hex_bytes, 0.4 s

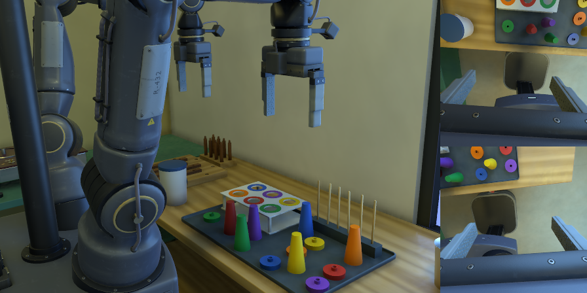R 122 176 801, 0 100 0, 56 0 -83, 110. L -74 180 1157, 0 100 0, 56 0 -83, 110. Base. Camera 1380, -1 28 96, 100 4 0

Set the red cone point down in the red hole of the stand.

8167CC7FD7F67FE8000008167CC80F7F67FD800000957BD2844
